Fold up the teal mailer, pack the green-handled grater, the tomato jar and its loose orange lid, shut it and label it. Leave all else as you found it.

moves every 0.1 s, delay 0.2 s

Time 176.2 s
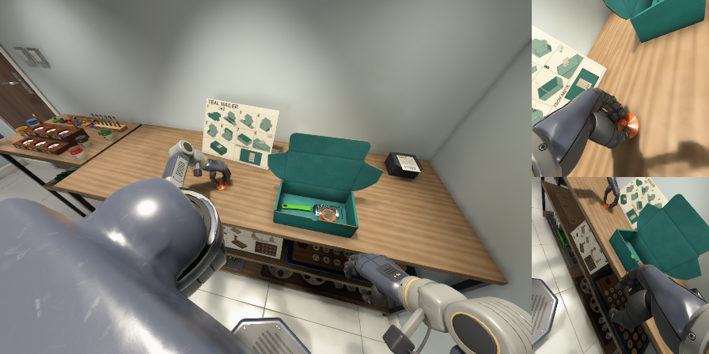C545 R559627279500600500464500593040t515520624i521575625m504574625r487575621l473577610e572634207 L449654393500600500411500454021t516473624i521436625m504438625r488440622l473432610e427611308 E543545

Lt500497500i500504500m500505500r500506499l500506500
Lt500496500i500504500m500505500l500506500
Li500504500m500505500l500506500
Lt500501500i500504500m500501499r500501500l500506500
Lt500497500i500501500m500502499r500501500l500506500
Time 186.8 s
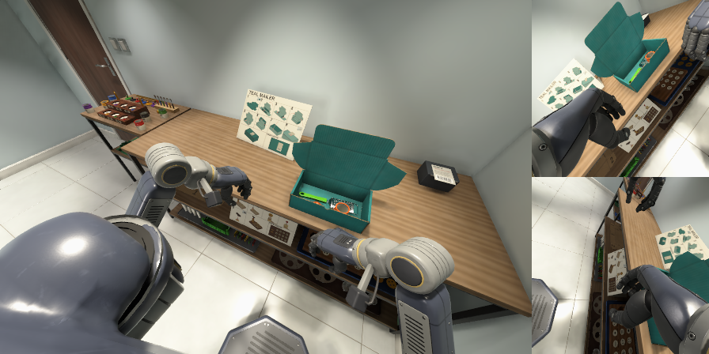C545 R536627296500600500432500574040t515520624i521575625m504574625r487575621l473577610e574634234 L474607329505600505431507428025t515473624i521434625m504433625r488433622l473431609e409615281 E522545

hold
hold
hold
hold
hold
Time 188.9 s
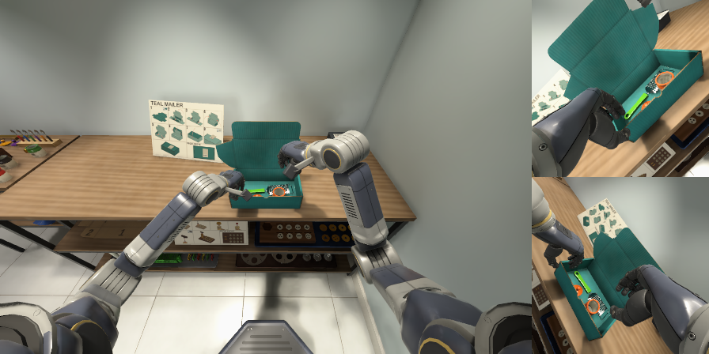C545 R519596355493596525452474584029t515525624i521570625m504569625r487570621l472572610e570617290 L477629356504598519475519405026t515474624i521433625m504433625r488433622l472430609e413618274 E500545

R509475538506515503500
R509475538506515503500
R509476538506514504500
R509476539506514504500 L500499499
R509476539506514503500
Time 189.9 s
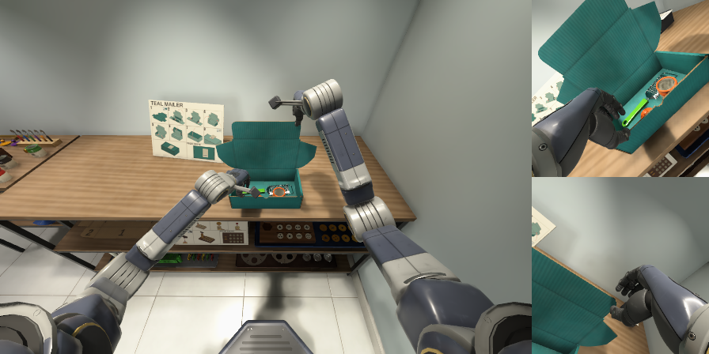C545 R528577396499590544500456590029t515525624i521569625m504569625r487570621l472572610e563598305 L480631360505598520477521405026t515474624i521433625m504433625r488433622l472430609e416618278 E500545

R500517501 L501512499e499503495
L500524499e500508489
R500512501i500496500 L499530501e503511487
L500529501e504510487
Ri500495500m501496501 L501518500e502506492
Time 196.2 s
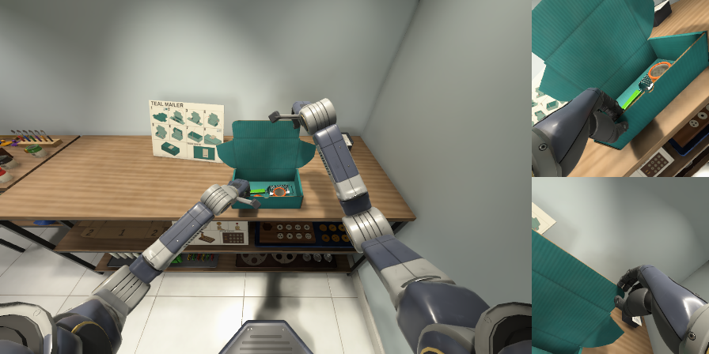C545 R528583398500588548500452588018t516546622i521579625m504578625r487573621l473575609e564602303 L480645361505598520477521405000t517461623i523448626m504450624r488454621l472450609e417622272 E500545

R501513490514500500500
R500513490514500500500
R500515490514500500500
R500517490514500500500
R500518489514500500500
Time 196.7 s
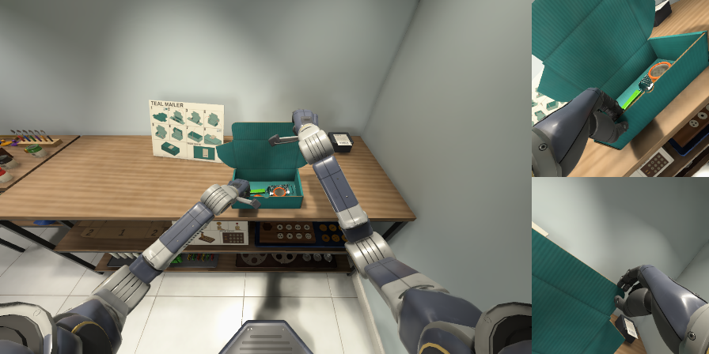C545 R528585394500572570500430572019t516546622i521580625m504579625r487573621l473575609e567616291 L480644361505598520477521405000t517461623i523448626m504450624r488454621l472450609e417622272 E500545

R501520490514500500500 Lt496476489i496520490m500502499
R501522491513500500500
R500527492510500500500t500501500i500492500m500491499
R500532493506501500500t500502499i500490499
R500538497502501500500t500504499i500487500
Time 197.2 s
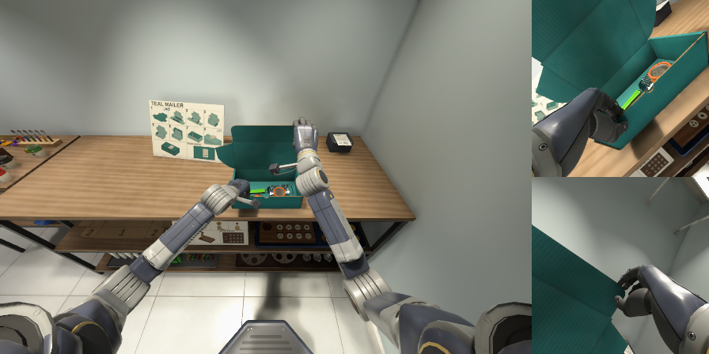C544 R528589388499544590500410544025t516545622i521585625m504586626r487573621l473575609e562631270 L480645361505598520477521405000t516461623i522447626m504450624r488454621l472450609e417622273 E500545

R500541501t500501500i500485500
R499538502492500500500t500504499i500480500m500480498 L501500501500500500500
R498520499489500500500t501504498i500486499m500485497
R498512497486500500500t500475503i500493500m500489499 L500500499
R499511498485500500500t500475503i500497500m501490499
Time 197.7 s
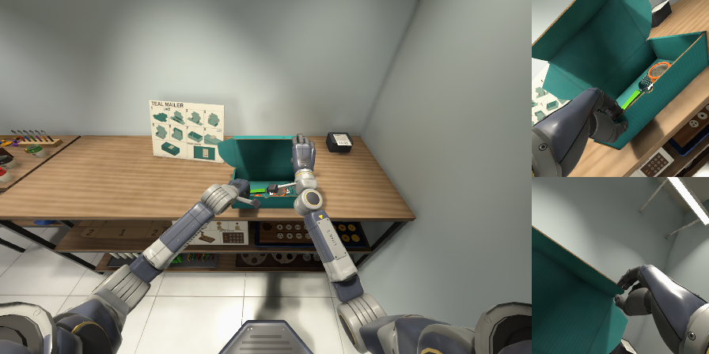C545 R528603385499542591500409542014t516549621i521576625m504580626r487573621l473575609e559635262 L480644361505598520477521405000t516461623i522447626m504450624r488454621l472450609e417622273 E500545

R499512501486500500500t499474503m501490499
R499512503488500500500t499488501m501491499
R499514504491500500500i500502501m500492499
R499515504495500500500i500504501
R500513505i500505501 Lt495477489m501503499
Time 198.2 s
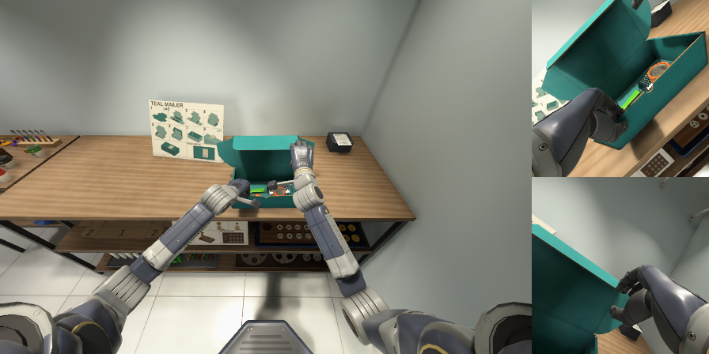C545 R527609385500561579500421561032t515523624i521568624m504573625r487573621l473575609e561633266 L480644361505598520477521405000t516461623i522447626m504450624r488454621l472450609e417622272 E500545

R500510506m500499500
R500506503i500501500m500503500
R500503500m500505501
hold
hold
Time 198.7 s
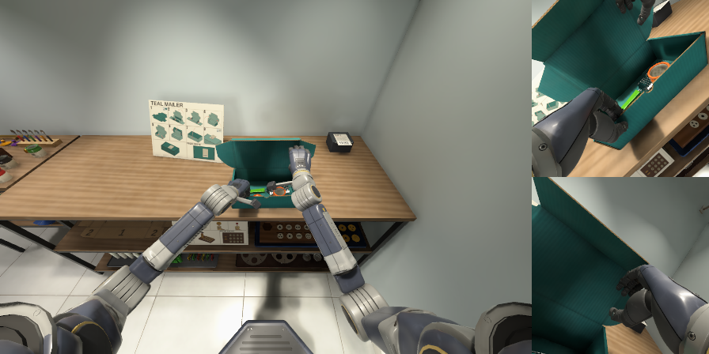C545 R527616388500564577500423564034t515521625i521573626m504568625r487573621l473575609e561633266 L480644360505598520477521405000t516461623i522447626m505450624r488454621l472450609e417622272 E500545

Rm500501500
Rm500501500
R504499498499500501500t500501500i500499500m500500499r500499500l500499500 Lt496482492i498516493m500502499r500501499
R519497495495501505500m500499500 Lt498494498i499505498m500501500r500501500
R534495492490502510500m500499500 Lt500501500i499499500m500499500r500499500l500499500
R541494490488502513500 Lt499502500i498498500m500498500r500498500l500497500
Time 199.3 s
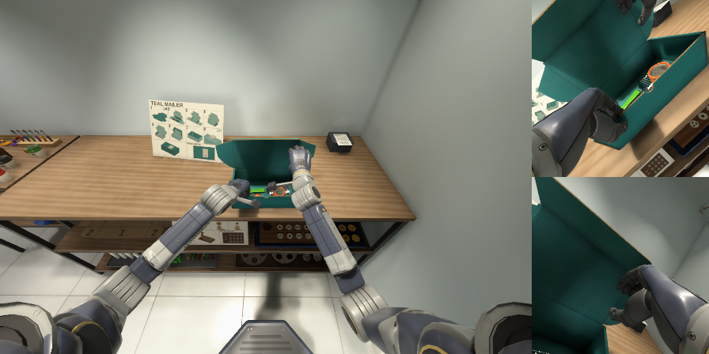C545 R527616387499565576500424565036t515521625i521572625m504572625r487573621l473575609e561633266 L480644360505598520477521405000t516461623i523447626m505450624r488454621l472450609e417622272 E500545

R540494491488502513500 L501496499t499500500i499500500m500499500r500499500l500499500
R534495496488502512500e518492511 L500478499t499501500i500499500m500499500r500498500l500498500
R528495502487502512500 L497459499t499506500i500490500m500492500r500493500l500492500
R525497505487502512500 L483459498t499517500i500484500m500482501r500481501l499482500
R523497507488502512500 L468469496t499515500m499484500r500477502l499484501
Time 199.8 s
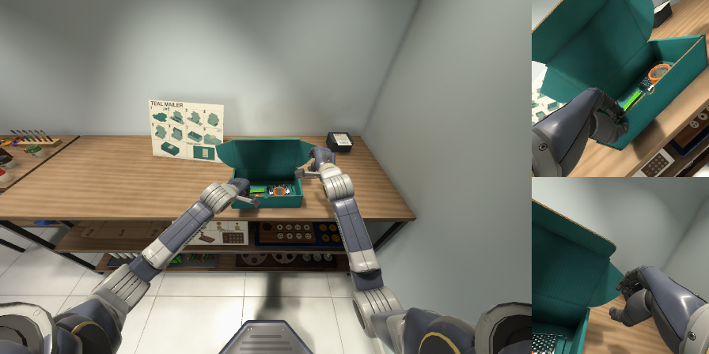C545 R546614384487578561518441579034t515522625i521572625m504571625r487572621l473574609e569631268 L480641360505598520477521405002t516463624i522445626m505448625r488452621l472449609e417621274 E500545

R521496508488503512500 L457479495t500509500i499491499m499488500r500484500l500487500e477493487
R520496509488503513500 L451485496i499497499m499495500r500492500l501492500e476494482
R517497513488502513500 L450487498500499499500r500498499e479495481
R513498518488502512500 L453488501499498498500t500500501
R509498522488502512500 L467490510498494494500
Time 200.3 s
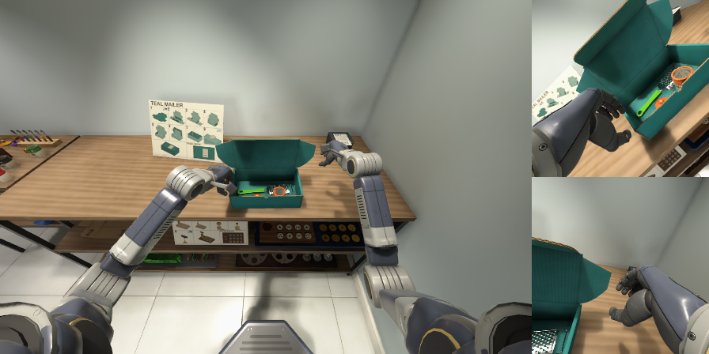C545 R558613388469585542532467589034t515522625i521572625m504571625r487572621l473574609e576623279 L462625359505598521477521405034t515478624i521429625m504430625r488429622l472429609e407616271 E500545

R505498523488502511500 L481491521498489490500
R489498524492502508500 L490492526498488488500
R474499523496502505500 L492493525498488488500
R469499513 L492492525498487488500
R473498503500500500500 L492492525498487488500
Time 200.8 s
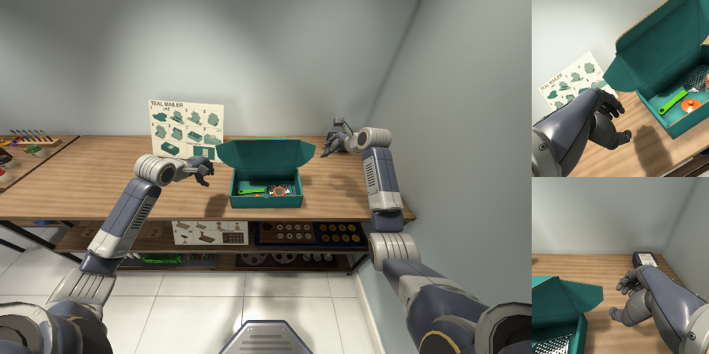C545 R558612400452584524539496592034t515522625i521572625m504571625r487572621l473574609e576608295 L446619368518597519496520402034t515478625i521428625m504429625r488428621l472426609e404613272 E500545

R485499498 L493493524498487488500e504491516
L494493524498487488500e504490516
L494493525498487489500
R500499499 L494493525498488489500
L493493525499488488500
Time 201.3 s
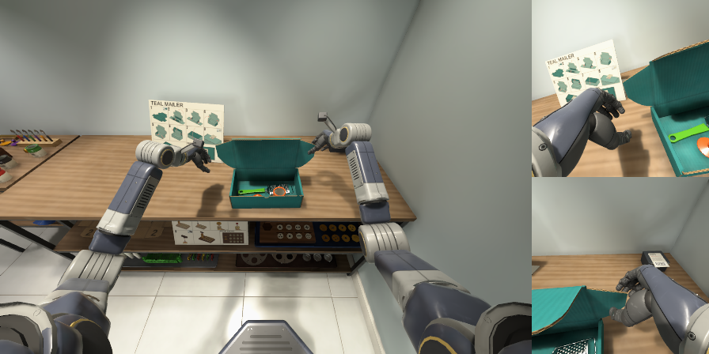C545 R549612403451584524540497592034t515522625i521572625m504571625r487572621l473574609e573608297 L443615382535591521524513404034t515478625i521428625m504429625r488428621l472426609e407608281 E500545

L496493525499488488500
L511495526499491492500
L527497524499495496500
L532498515
L527498504e510495510
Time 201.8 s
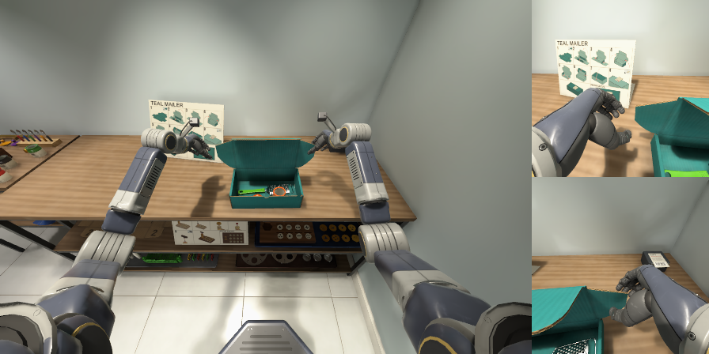C545 R549612402451584524540497592034t515522625i521572625m504571625r487572621l473574609e573608297 L443613396547584526543504410034t515478625i521428625m504429625r488428621l472426609e412604289 E500545

L515499498e504498504
Le501499501
hold
Rt500505500i500495500m500496500r500496500l500496500 Lt500495500i500504500m500504500r500504500l500504500
Rm500495500l500495500 Lt500494500i500505500m500505500l500505500
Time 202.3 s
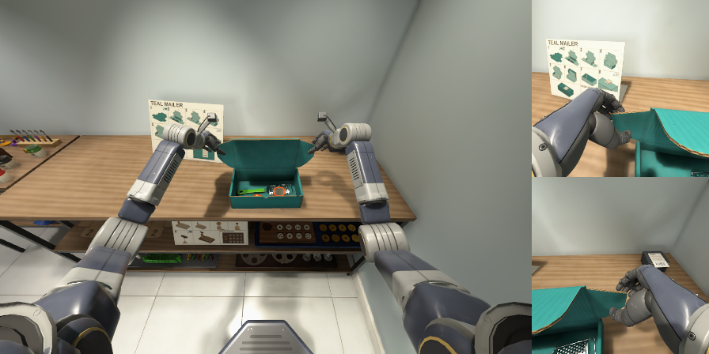C545 R549612402451584524540497592034t515522625i521572625m504571625r487572621l473574609e573608297 L453612400547584527545503411034t515478625i521428625m504429625r488428621l472426609e416601294 E500545

Rt500505500i500495500m500495500r500495500l500495500 Lt500494500i500505500m500505500r500505500l500505500
Rt500505500i500494500m500495500r500496500l500495500 Lt500495500i500505500m500505500r500505500l500505500
Rt500505500i500495500m500495500r500496500l500495500 Lt500495500i500505500m500505500r500505500l500505500
Rt500505500i500494500m500495500r500496500l500495500 Lt500495500i500505500m500505500r500499500l500505500
Rt500505500i500494500m500495500r500496500l500495500 Lt500495500i500505500m500505500r500498500l500505500
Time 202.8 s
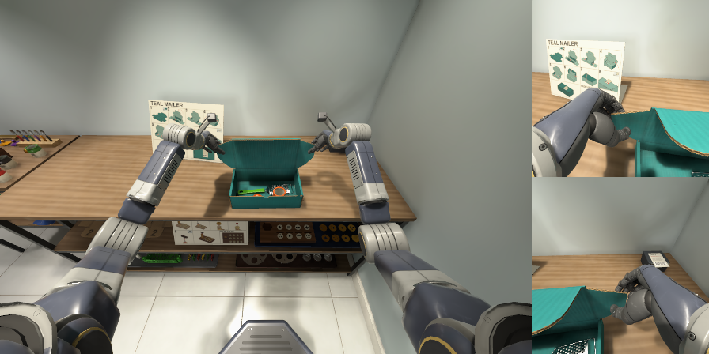C545 R549612402451584524540497592023t515528625i521566626m504565625r487567621l473568609e573608296 L453612400547584526545503411022t515471625i521434625m504434625r488433621l472432609e416601293 E500545

Rt500505500i500494500m500495500r500495500l500495500 Lt499495500i500505500m500505500l500505500
Rt500505500i500494500m500495500r500495500l500495500 Lt499495500i500505500m500505500l500505500
Rt500505500i500494500m500495500r500495500l500495500 Lt500495500i500505500m500501500l500505500
Rt500505500i500494500m500495500r500495500l500495500 Lt500495500i500505500l500505500
Rt500505498i500497499m500498499r500492500l500493500 Lt500499500i500506500l500505500
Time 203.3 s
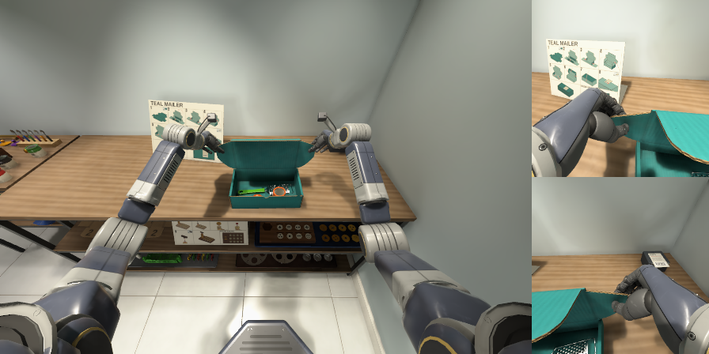C545 R549612402451584524540497592006t515535625i521556626m504557626r487559621l473560609e573608296 L453612400547584526544503410007t515464625i521442626m504442626r488433622l472440609e416601293 E500545

Rt501514494i500494496m500496497 Lt500498499i500502500m500502499l500504500
Rt502522490i499491495m501494496 Lt501490496i500504498m500505498r500501500
Rt503524490r501495498 Lt502481492i499508496m500507497r500502499
Ri499491496m501493497r502494498 Lt503476490i499511495m500508497r500503499
Rr502494497 L500499499t503478491i499511495
